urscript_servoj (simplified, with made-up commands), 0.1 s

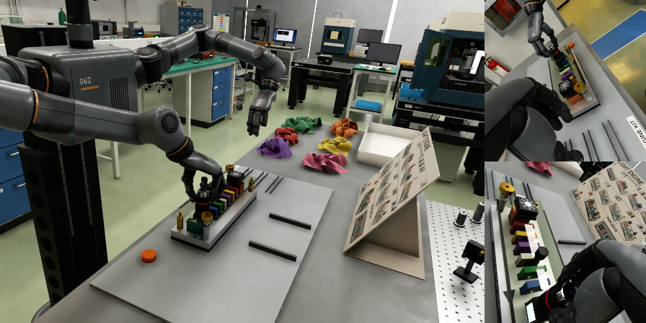R joints 83 75 -92 132 62 -39 41, 501 -64 124, -1 0 -100, 68 74 0, 29, tips 17 24 123, 26 70 124, 6 69 124, -13 42 57. L joints 79 106 -78 115 139 -64 -64, 466 319 189, 0 0 -100, -18 98 0, 38, tips 17 -19 123, 26 -74 124, 6 -74 125, -13 -40 67. Torso joints 655. Base. Camera 887 -692 545, -38 83 -40, 89 44 7
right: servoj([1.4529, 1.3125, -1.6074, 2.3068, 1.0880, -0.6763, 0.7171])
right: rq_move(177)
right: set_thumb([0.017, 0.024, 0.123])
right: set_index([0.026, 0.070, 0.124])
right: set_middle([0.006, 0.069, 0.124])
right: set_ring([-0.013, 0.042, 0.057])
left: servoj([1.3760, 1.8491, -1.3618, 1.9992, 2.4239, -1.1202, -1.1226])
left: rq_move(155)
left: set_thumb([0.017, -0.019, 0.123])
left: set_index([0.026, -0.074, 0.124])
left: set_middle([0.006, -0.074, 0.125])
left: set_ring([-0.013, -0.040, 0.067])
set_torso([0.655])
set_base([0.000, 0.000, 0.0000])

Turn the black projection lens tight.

right: servoj([1.3837, 1.2547, -1.5640, 2.3579, 0.7958, -0.9547, 1.2599])
right: rq_move(216)
right: set_thumb([0.020, 0.049, 0.116])
right: set_index([0.025, 0.058, 0.121])
right: set_middle([0.006, 0.056, 0.120])
set_base([0.000, 0.000, -0.0004])
